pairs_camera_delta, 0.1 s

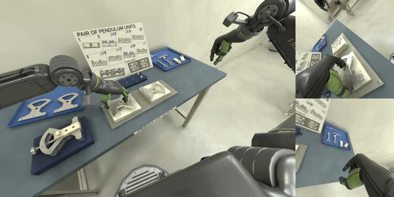R 320 -185 475, 0 68 74, -7 -73 67, 9, tips 15 30 125, 15 63 125, 6 43 74, -10 40 66, -22 39 59. L -144 22 451, -12 63 77, -82 38 -43, 67, tips 15 -6 124, 23 -88 125, 6 -88 125, -10 -43 56, -22 -42 51. Base. Camera 407, 0 -68 -74

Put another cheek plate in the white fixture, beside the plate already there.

R: position x=+0 y=+0 z=+0 grip=-1 thumb thumb_x=+1 thumb_y=+1 thumb_z=-1 index index_x=+0 index_y=+0 index_z=+0 middle middle_x=+0 middle_y=+0 middle_z=+0 ring ring_x=+0 ring_y=+0 ring_z=+1 little little_x=+0 little_y=+0 little_z=+0 | L: position x=+0 y=+3 z=+3 grip=-15 thumb thumb_x=+1 thumb_y=-19 thumb_z=-1 index index_x=+0 index_y=+10 index_z=+0 middle middle_x=+0 middle_y=+9 middle_z=-1 ring ring_x=+0 ring_y=+0 ring_z=+1 little little_x=+1 little_y=+1 little_z=+1 | base forward=+0 left=+0 turn_left=+0.0
